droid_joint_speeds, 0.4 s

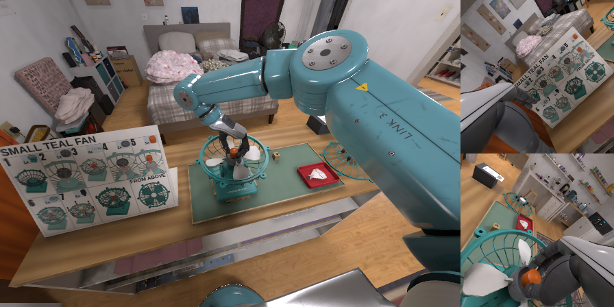R joints 115 2 -120 66 113 -108 172, 509 -121 189, 0 -1 -100, -46 -89 1, 19, tips 13 30 124, 25 63 125, 7 64 126. L joints -5 63 68 138 89 -111 24, 300 427 317, 0 0 -100, -100 0 0, 96, tips 15 12 123, 21 -106 124, 4 -106 125. Torso joints 274. Base. Head -14 46. Camera 160 -20 550, 68 -17 -72, -25 -97 0

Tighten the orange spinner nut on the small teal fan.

[0.23, 0.16, -0.04, 0.75, -0.48, 0.35, -0.64, 0.75, -0.013, -0.053, 0.016, 0.008, 0.031, 0.009, 0.002, 0.031, 0.011, 0.01, 0.01, 0.01, 0.00, 0.01, 0.00, 0.01, 0.00, 0.000, 0.000, 0.000, 0.000, 0.000, 0.000, 0.000, 0.000, 0.000, -0.003, 0.000, 0.000, 0.000, 0.00, 0.00]
